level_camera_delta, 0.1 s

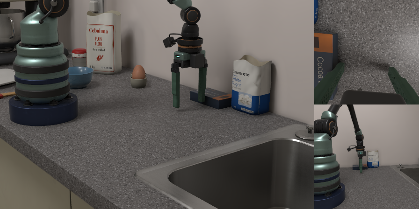R 90 391 1352, 1 100 0, -80 1 -60, 80. Camera 414, 0 29 96, 100 0 0

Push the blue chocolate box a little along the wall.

R513502510500500500500
